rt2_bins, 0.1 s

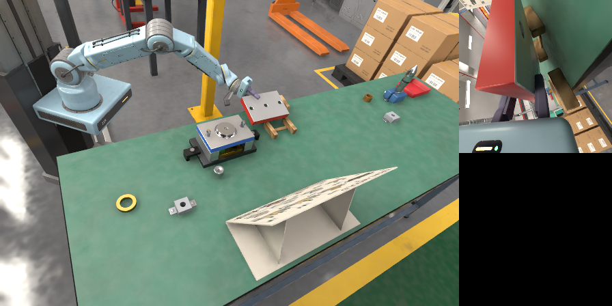R 807 184 60, 91 -35 -23, -16 21 -96, 28. Camera 855 -786 765, -8 66 -74, 96 26 13

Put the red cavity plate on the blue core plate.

0 134 129 129 130 131 130 199
